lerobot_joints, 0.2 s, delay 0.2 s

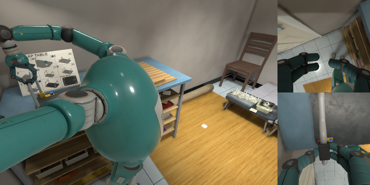R joints 116 43 -75 82 -71 100 28, 478 -52 1107, -4 -3 -100, -79 -62 5, 18, tips 0 -16 144, 12 18 146, -12 18 146. L joints 109 103 -67 138 -69 97 -16, 307 314 1098, 14 13 -98, 24 -97 -10, 18, tips 0 18 129, 12 -17 131, -12 -17 131. Torso joints 467. Base. Camera -191 555 1466, 11 -84 -54, -99 -13 -1
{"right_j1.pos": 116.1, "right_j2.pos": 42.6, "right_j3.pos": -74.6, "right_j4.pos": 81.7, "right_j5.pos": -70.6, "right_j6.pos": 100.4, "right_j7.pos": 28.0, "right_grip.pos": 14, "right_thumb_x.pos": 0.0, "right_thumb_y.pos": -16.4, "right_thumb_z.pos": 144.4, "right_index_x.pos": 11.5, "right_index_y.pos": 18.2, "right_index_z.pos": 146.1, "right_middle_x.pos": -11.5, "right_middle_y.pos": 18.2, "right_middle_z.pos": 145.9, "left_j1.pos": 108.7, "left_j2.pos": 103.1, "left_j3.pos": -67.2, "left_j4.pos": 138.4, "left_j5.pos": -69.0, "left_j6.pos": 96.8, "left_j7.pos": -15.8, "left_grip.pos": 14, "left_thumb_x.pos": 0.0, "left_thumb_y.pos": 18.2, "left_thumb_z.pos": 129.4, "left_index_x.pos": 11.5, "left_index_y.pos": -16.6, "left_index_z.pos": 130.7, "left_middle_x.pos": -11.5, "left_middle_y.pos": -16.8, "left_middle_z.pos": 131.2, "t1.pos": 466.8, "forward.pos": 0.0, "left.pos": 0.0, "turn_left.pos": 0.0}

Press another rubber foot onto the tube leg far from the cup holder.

{"right_j1.pos": 115.0, "right_j2.pos": 42.6, "right_j3.pos": -75.1, "right_j4.pos": 82.6, "right_j5.pos": -71.5, "right_j6.pos": 99.1, "right_j7.pos": 28.3, "right_grip.pos": 2, "right_thumb_x.pos": 0.0, "right_thumb_y.pos": 13.4, "right_thumb_z.pos": 128.4, "right_index_x.pos": 11.5, "right_index_y.pos": -5.8, "right_index_z.pos": 136.0, "right_middle_x.pos": -11.5, "right_middle_y.pos": -5.8, "right_middle_z.pos": 135.6, "left_j1.pos": 108.8, "left_j2.pos": 103.0, "left_j3.pos": -67.2, "left_j4.pos": 138.1, "left_j5.pos": -69.0, "left_j6.pos": 97.0, "left_j7.pos": -15.9, "left_grip.pos": 14, "left_thumb_x.pos": 0.0, "left_thumb_y.pos": 18.0, "left_thumb_z.pos": 129.3, "left_index_x.pos": 11.5, "left_index_y.pos": -16.8, "left_index_z.pos": 130.8, "left_middle_x.pos": -11.5, "left_middle_y.pos": -16.1, "left_middle_z.pos": 131.2, "t1.pos": 466.0, "forward.pos": 0.0, "left.pos": -0.1, "turn_left.pos": 0.0}
